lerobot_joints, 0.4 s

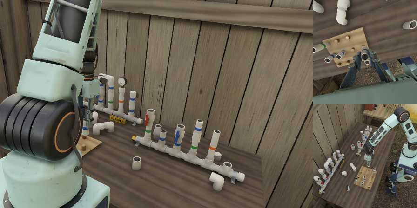R joints -13 27 25 116 -17 42 50, 384 240 151, -1 -1 -100, -2 -100 1, 25. Torso joints 394. Base. Camera -177 -302 564, 85 36 -37, 43 -89 12
{"j1.pos": -13.0, "j2.pos": 27.2, "j3.pos": 25.3, "j4.pos": 115.6, "j5.pos": -17.1, "j6.pos": 41.6, "j7.pos": 49.8, "grip.pos": 18, "t1.pos": 394.1, "forward.pos": 0.0, "left.pos": 0.0, "turn_left.pos": 0.0}

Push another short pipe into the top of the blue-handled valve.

{"j1.pos": -1.6, "j2.pos": 24.4, "j3.pos": 24.3, "j4.pos": 113.8, "j5.pos": -14.2, "j6.pos": 45.5, "j7.pos": 36.7, "grip.pos": 10, "t1.pos": 394.1, "forward.pos": 0.0, "left.pos": 0.0, "turn_left.pos": 0.0}
